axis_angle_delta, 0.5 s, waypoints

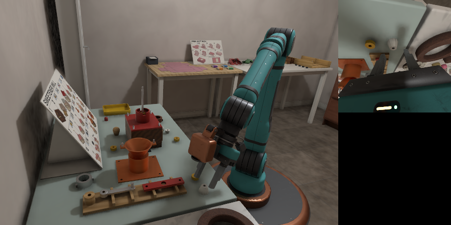R 563 223 49, 49 8 -87, -17 99 0, 50. Base. Camera 957 650 506, -47 -79 -39, -87 50 4

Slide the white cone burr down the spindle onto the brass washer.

position: 0.0 0.0 -3.4
base: 0.0 0.0 0.0
